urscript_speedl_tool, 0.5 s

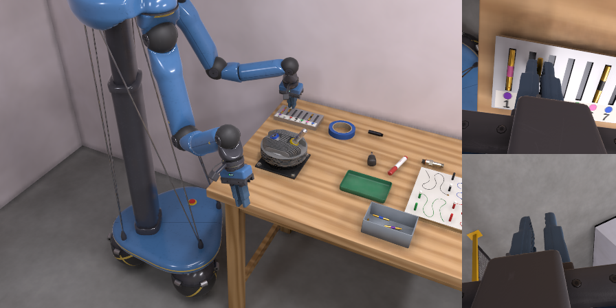R 17 1077 1160, 19 94 -28, 80 -31 -51, 16. L 252 1184 1911, 12 97 23, 88 0 -48, 7. Base. Camera 2039, -1 61 79, 100 2 0

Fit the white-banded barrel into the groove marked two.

speedl(in_tool([0.000, 0.000, 0.000, 0.00, 0.00, 0.00]), a=5) # right
rq_move(212) # right
speedl(in_tool([-0.003, -0.016, 0.014, -0.01, 0.00, 0.00]), a=5) # left
rq_move(254) # left
set_base([0.000, 0.000, 0.000])
